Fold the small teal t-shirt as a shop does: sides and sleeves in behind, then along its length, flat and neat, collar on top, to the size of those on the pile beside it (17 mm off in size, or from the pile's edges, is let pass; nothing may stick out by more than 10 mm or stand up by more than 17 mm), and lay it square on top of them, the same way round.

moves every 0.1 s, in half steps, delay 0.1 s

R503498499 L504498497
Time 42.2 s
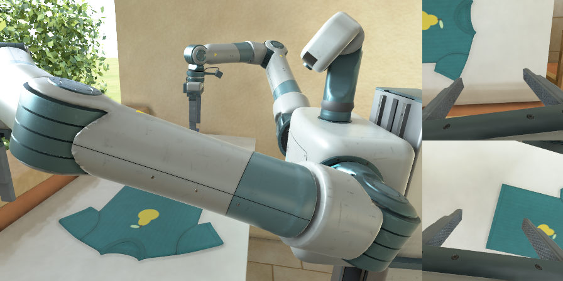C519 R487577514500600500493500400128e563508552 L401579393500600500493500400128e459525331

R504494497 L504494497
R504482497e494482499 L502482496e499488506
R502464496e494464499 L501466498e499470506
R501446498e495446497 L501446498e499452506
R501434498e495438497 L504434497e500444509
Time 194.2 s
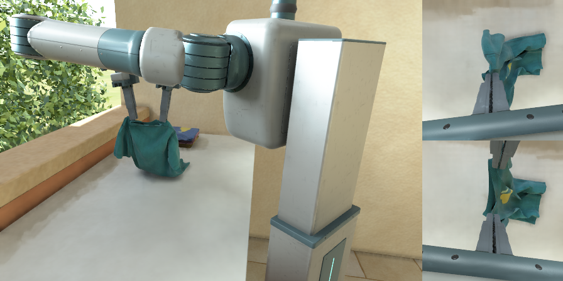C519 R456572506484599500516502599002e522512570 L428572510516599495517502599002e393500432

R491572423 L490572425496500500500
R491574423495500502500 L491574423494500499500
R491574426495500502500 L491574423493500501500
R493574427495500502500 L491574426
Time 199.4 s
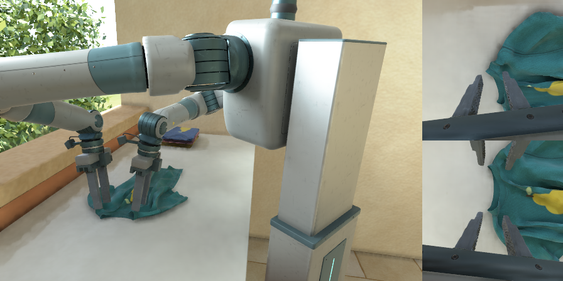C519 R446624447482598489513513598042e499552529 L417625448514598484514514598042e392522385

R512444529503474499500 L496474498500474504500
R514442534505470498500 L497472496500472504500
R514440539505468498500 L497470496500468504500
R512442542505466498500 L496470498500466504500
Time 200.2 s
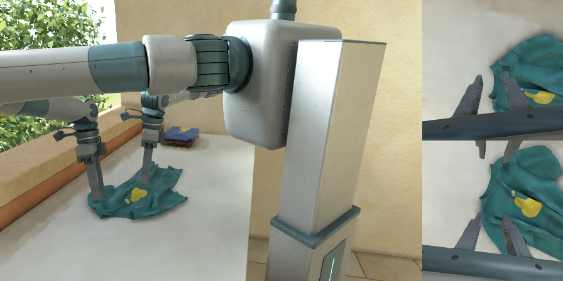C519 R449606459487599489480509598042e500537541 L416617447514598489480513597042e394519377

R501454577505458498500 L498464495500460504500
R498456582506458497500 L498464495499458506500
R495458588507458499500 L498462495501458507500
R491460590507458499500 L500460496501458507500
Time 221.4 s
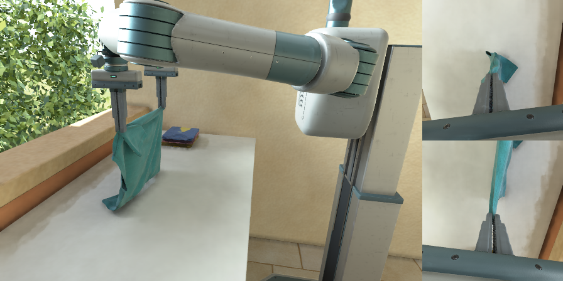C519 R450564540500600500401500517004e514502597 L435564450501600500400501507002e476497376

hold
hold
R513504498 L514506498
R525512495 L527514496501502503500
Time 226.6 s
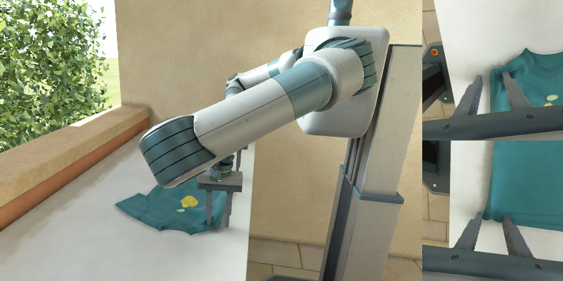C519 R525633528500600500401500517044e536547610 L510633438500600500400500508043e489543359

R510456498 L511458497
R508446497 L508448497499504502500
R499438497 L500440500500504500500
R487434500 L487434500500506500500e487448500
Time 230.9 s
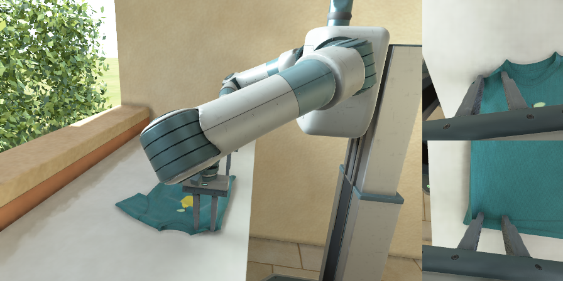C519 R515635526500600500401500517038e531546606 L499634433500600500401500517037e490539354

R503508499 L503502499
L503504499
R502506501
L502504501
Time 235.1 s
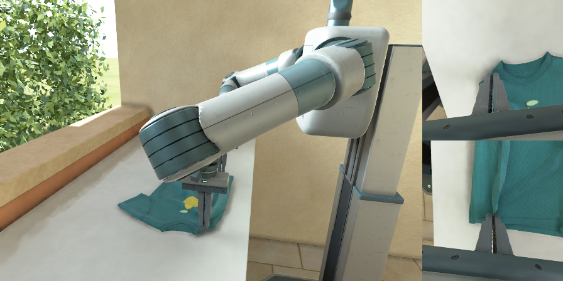C519 R514630526500600500401500516004e531545607 L499631433500600500401500516004e490538354

R491424504 L492424498
R489418503501500498500 L488418496
R487414504e484442505 L487412500
R484410505e484436505 L482410500
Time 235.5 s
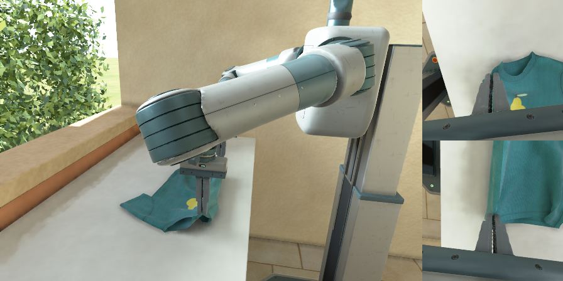C519 R513618526500600500401500516004e530538609 L497618433500600500401500516004e489530352

R479406505 L479408501
R475404505 L477404501e494430495
R473402504 L473402504
R470402505 L470400505
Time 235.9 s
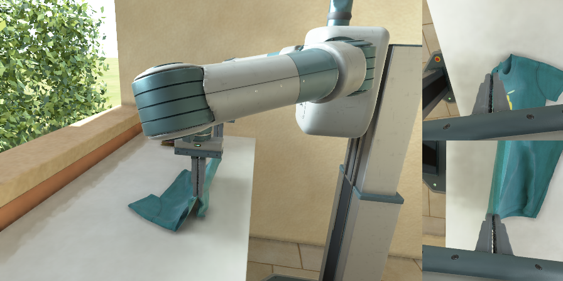C519 R509603527500600500401500516004e528528610 L493603433500600500401500516004e489521351

R470400505 L468400506
R469400507 L469400504
R469400504e493432501 L469400504
R470402505 L470402505
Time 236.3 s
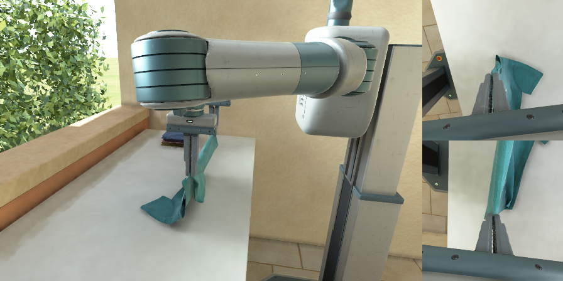C519 R504587528500600500401500516004e526518610 L488587434500600499401500516004e488510350

R470404505 L470404505
R473408504 L472408506
R473410504 L473410504e502448505
R473414504 L475414505e502450505
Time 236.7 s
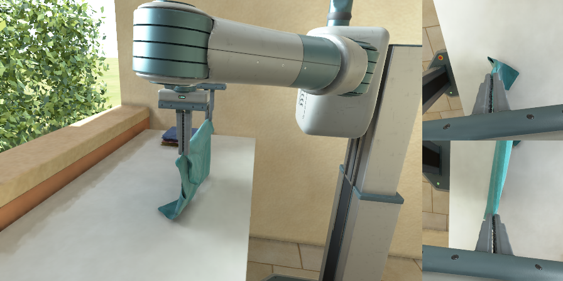C519 R499572529500600500401500516004e526507610 L483572435500600500401500516004e488501351

R475418505 L476418503e502452510
R478426504 L479426505
R480432503 L479432505
R480438503 L482438504
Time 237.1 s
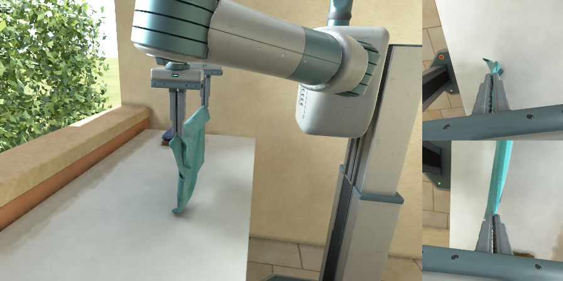C519 R495559530500600500401500516004e525500609 L479559435500600499401500516004e489493351

R485446503 L483446502
R490464502 L490464502
R497480501 L496480500
R500492500
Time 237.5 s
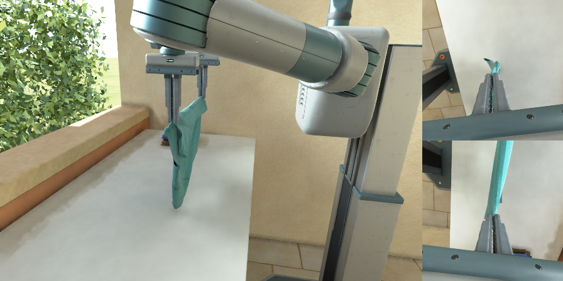C519 R492551530501600500401500516004e525495608 L476551436500600499401500516004e489489353

hold
hold
hold
hold
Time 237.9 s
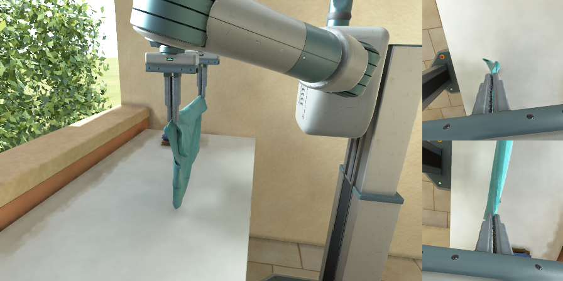C519 R492551530500600500401500516004e525495607 L476551436500600499401500516004e489488353

hold
hold
hold
hold
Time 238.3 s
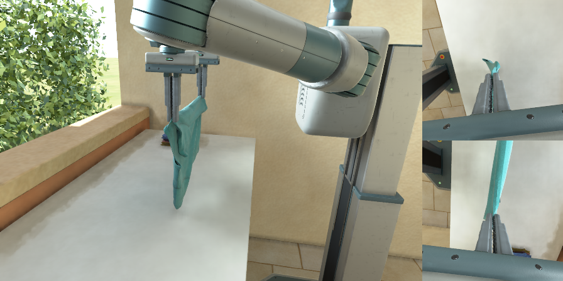C519 R492551530500600500401500516004e525495607 L476551436500600499401500516004e489488353

R492504503499500502500 L492502503501500503500
R481510506500500504500 L482508504503502504500
R469514507499500506500 L470514505503502506500
R462518507501500507500 L463516506
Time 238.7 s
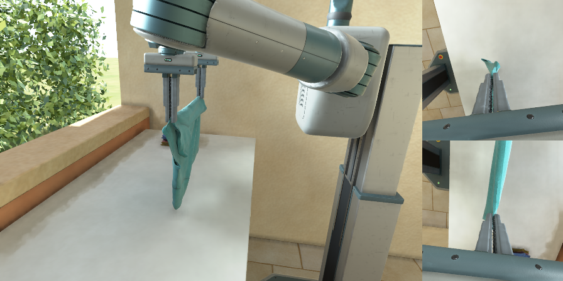C519 R490552531499600500401499516004e525495607 L474552436499600500401499516004e489489353

R458520507501500507500e495510497 L458520507501500507500
R453524507501500507500 L455522508501500507500
R451526508502500510500 L451528508502500510500
R451530508502500510500 L449530507502500510500e491514509
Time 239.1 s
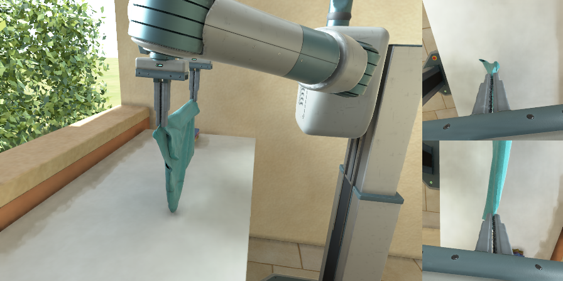C519 R482555532496600500401496516004e524497607 L467555437496600501401496517004e488491354

R449534507502500510500 L449534507502500510500
R448538509502500510500 L448538509502500510500
R448542509502500510500 L446542508502500510500
R447544511501500512500 L446544508502500513500
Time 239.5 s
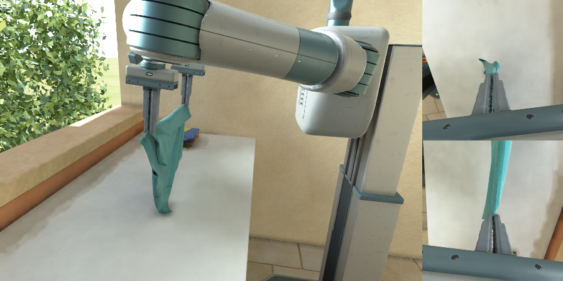C519 R474561533491600501402491516004e522500606 L458561439491600502402491517004e486494355

R446548508501500512500 L446546508502500513500
R446548508502500513500 L448548509502500513500
R448550509502500513500 L448550509502500510500
R448550509502500513500 L448550509502500510500
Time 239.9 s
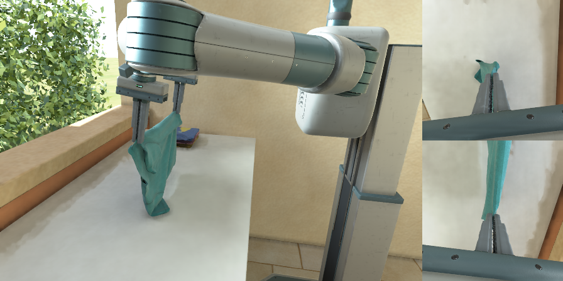C519 R465569535486599502402486516004e521505605 L449569440486599503402485517004e485499357

R448552509502500510500 L448550509502500510500
R451552508502500510500 L449550507502500513500
R451550508502500510500 L451550508502500513500
R453550507501500512500 L453550507502500513500e491530513
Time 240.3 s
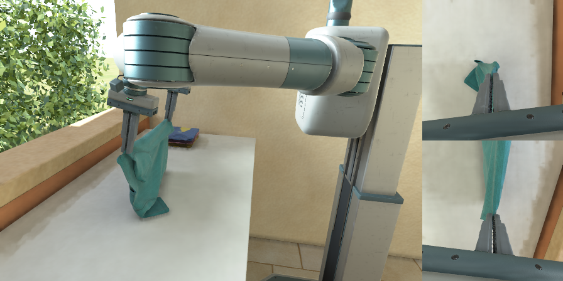C519 R456578536481598503403480516004e519510604 L440578442481598504403480516004e483504360

R455548508501500512500 L456548506502500510500e490528515
R458548507502500510500 L458548507502500510500e489528517
R461546507502500510500 L461546507502500510500e489526517
R463544506502500510500 L463544506502500510500
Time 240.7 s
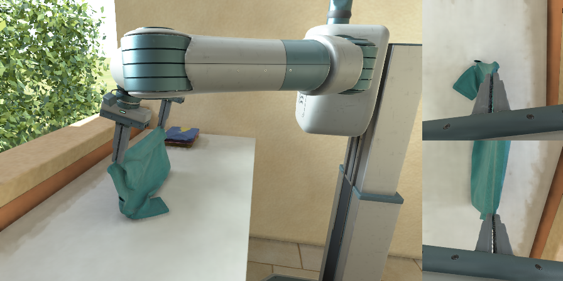C519 R448586538476597504404475516004e518515602 L433586443476597505404475516004e481508362

R468540506502500510500 L466538505
R469536507e492518489 L471536503501500507500
R475532505501500507500 L475534505501500507500
R478528504 L479530505501500507500
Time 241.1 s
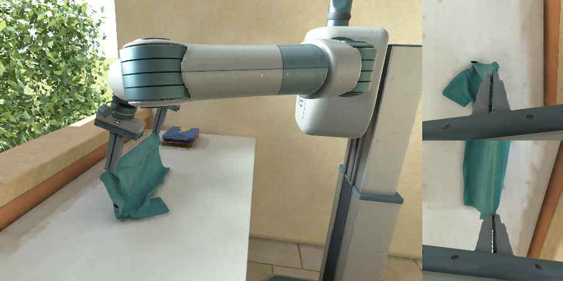C519 R443593539472596505406471516004e517519601 L427593444472596505406471516004e480512364

R486518502 L485518503
R495510502501500503500
hold
L503498499
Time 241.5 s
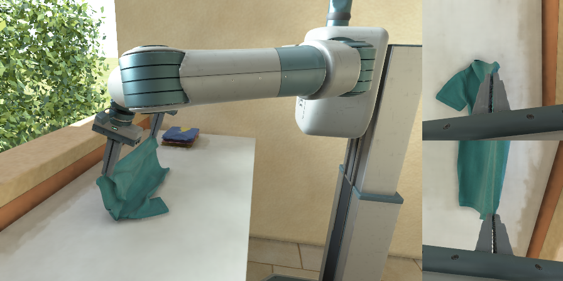C519 R440596539470595505406470516004e516521600 L424596445470595505406469516004e480515365

hold
hold
hold
hold
hold
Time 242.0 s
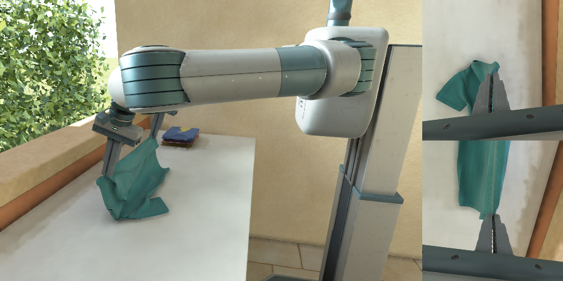C519 R440596539470595505406469516004e516521600 L424596444469595505406469516004e480515365

hold
hold
hold
hold
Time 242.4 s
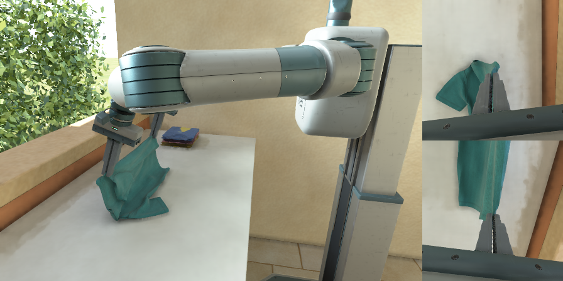C519 R440596539470595505406469516004e516521600 L424596444470595505406469516004e480515365

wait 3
R491494500501500503500 L492496503501500503500
R480492503 L480494503
R469492504500500504500 L469492504500500504500
R463494506500500504500 L463494506500500504500
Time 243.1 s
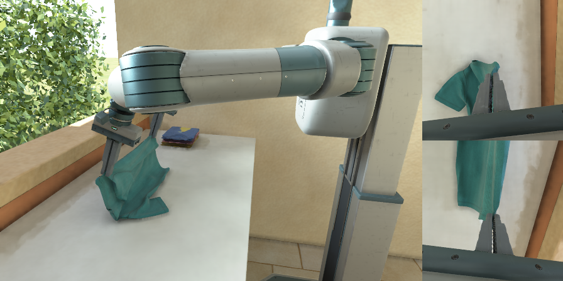C519 R439596539469595505406469516004e516521599 L423596445469595506406468516004e480515365

R463494506502500505500 L463494506502500505500
R468494506502500505500 L468496506502500505500
R479494505 L478496504
R490496502 L490496502
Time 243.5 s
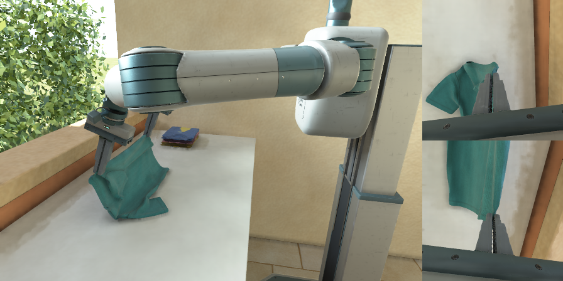C519 R433596540467594505407467516004e514521597 L417595446467594506407467516004e479515368

hold
hold
hold
hold
R512500499499500502500 L510500498499500502500
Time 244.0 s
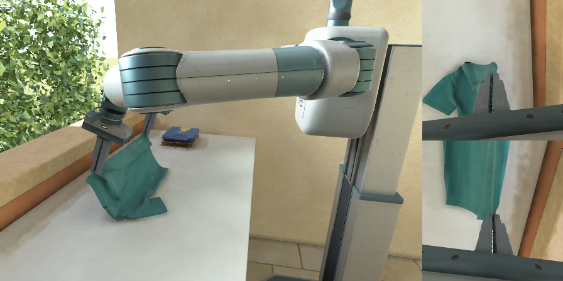C519 R431595541466594506407466515004e514521597 L415595446466594506407466516004e478515368

R522500498 L522500498501500503500
R531504496500500504500 L531504496500500504500
R537504494 L537504494
R541510494502500505500 L541508494500500504500
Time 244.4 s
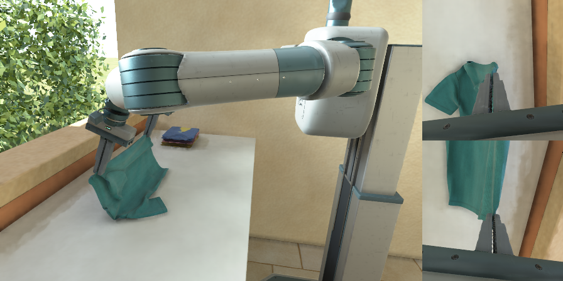C519 R434596540465593505408465516004e515521598 L418596446465593506408464516004e479516367

R541512494 L542512493502500505500
R544518494502500505500 L544518494502500505500e510508480
R544522494502500505500 L544522494502500505500
R544528494501500507500 L544528494502500505500
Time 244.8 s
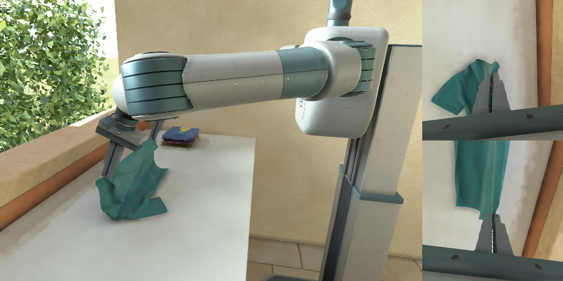C519 R440598539462592506409462515004e518523601 L425598444462592507409462515004e481517363

R544532494501500507500 L545534492501500507500
R545536492501500507500 L544536494501500507500
R545538492501500507500 L544536494501500507500
R544538494501500507500 L544538494501500507500
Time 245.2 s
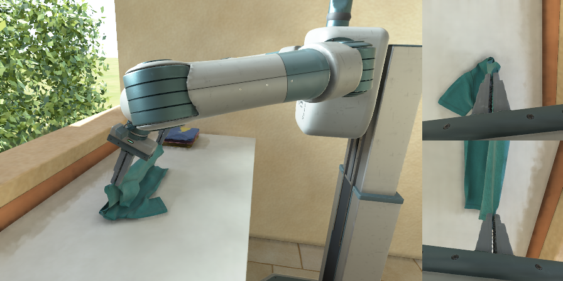C519 R447604538459591507410458515004e521527603 L432604443459591507410458515004e483520360

R546538494501500507500e516526508 L545538492501500507500
R544536494501500507500 L546538494501500507500
R544536494501500507500 L544536494501500507500
R542536493 L543536495502500505500
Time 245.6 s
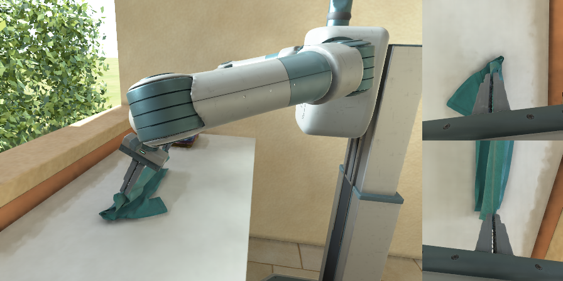C519 R454610537455589507412455515004e524532605 L438610442455589508412455515004e485525357

R541536494502500505500 L539534493502500505500
R539534495502500505500 L539534493502500505500
R537532494 L537530494
R534528495500500504500 L535530493500500504500
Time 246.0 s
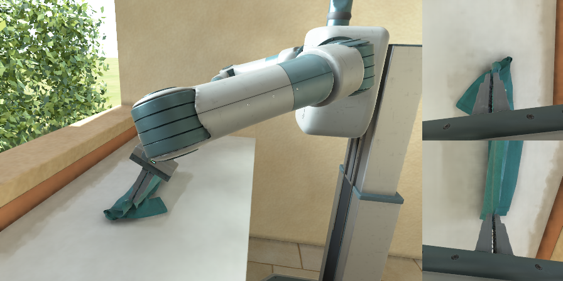C519 R460616536453588508413452514004e526536606 L445616441453588508413452514004e487530356

R532526494 L531526496500500504500
R530524495500500504500 L527524496
R525520495 L524518497501500503500
L517512498
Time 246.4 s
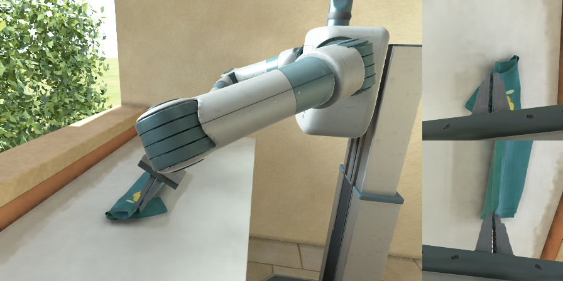C519 R465621535451587508414450515004e528541606 L449621440451587508414450514004e489535355

hold
R504500500
hold
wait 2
R510506498 L510506498501500503500
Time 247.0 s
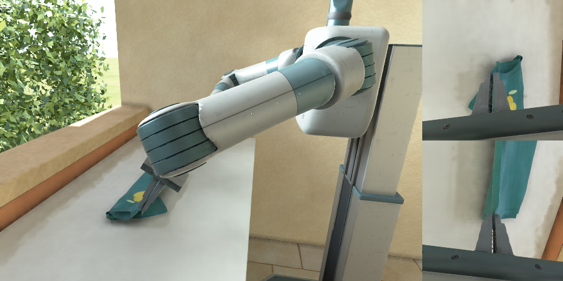C519 R467622535451587508415450514004e529542606 L451622440451587509415450514004e489536354

R517514498501500503500 L519514499
R527524496 L527524496500500504500
R532528494 L532528494
R537530494501500503500e508522497 L535530493e507522499
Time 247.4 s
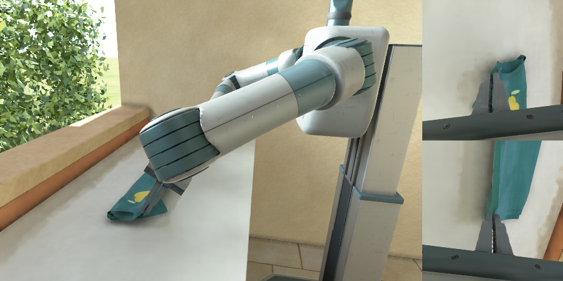C519 R469625534450586508415449514004e530544606 L453625440450586509415449514004e490538354

R537532494 L537532494
R534530495 L534530495
R529526497 L529524497
R520516497 L520516497
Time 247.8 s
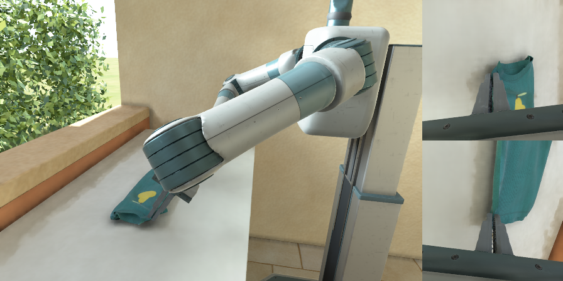C519 R475630533449586508416448514004e532548606 L459630439449586509416448514004e492542354

hold
hold
hold
hold
R503498499500500500525 L503498499500500500524
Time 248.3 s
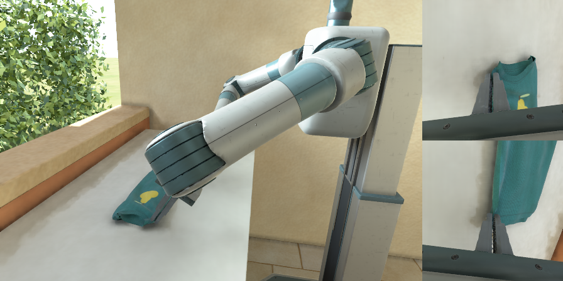C519 R476631533449586508415449514004e533550606 L460631438449586509416448514004e492544353

hold
hold
L502498501
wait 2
R504498500 L504498500
R517498498500500496500 L517498498500500496500
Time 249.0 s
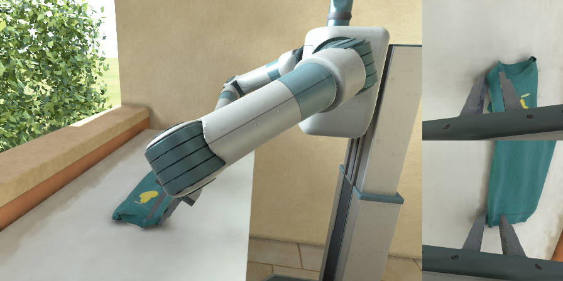C519 R476631533449586508415449514029e533550606 L461631438449586509415448514028e492544353

R531496496498500490500 L531496496498500490500
R541490494498500486500 L542490493498500486500
R544486494498500483500 L545486492498500483500
R541480494496500482500 L542480493497500480500
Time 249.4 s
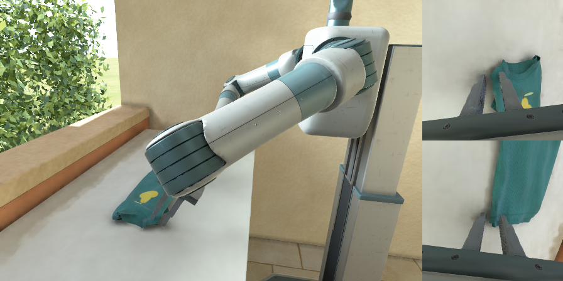C519 R480631532453588508413452515029e533549606 L464631438453588508413452514028e493543353

R537474494497500480500 L535474493497500480500
R529466497496500478500 L530466495496500478500
R524460497497500476500 L524460497496500478500e483452502
R515454497497500476500 L516454499497500476500e481448506
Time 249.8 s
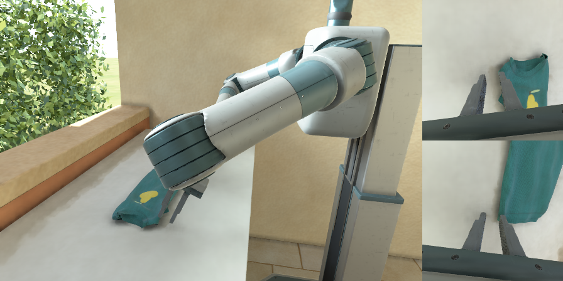C519 R486628531462593506409462515029e532546607 L470627437462592507409462515028e492539352

R511454497497500476500 L511454501497500476500
R505454498496500478500e479452501 L504454500496500478500
R500454500496500478500 L500454500496500478500
R497454501497500480500 L497454501497500480500
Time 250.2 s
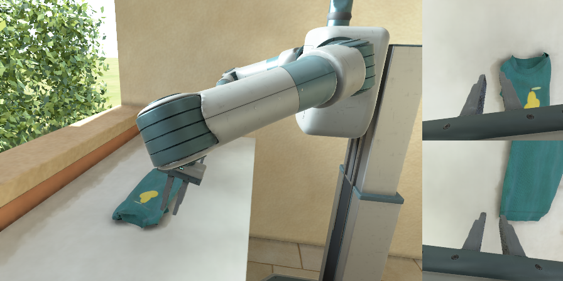C519 R488620531475597504405475516029e529539608 L472620437475597505405474516028e489531352

R493454501497500480500 L495452502497500480500
R488452501497500480500 L489452503497500480500
R486456502498500483500 L487456502498500483500
R490468502 L487468502498500487500
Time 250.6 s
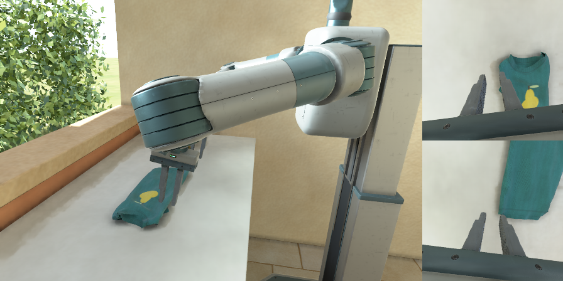C519 R486613531486599502402486516029e527532608 L471613437486599503402486516028e487525353

R495482502498500495500
hold
L503498499500500500500
hold
